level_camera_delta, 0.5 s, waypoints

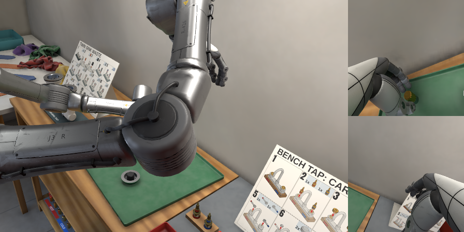R 80 353 769, 0 100 0, 89 0 47, 104, tips 9 -10 133, 25 112 135, 7 113 135, -11 113 131. L -27 798 1227, 0 100 0, -55 0 -83, 29, tips 15 -28 134, 26 -73 135, 7 -73 135, -11 -43 71. Base. Camera 843, 3 51 86, 100 -5 0

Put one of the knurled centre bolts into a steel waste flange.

R500500500 L500500500500500500485t502491500i500507500m500509500r499500500 B500500500
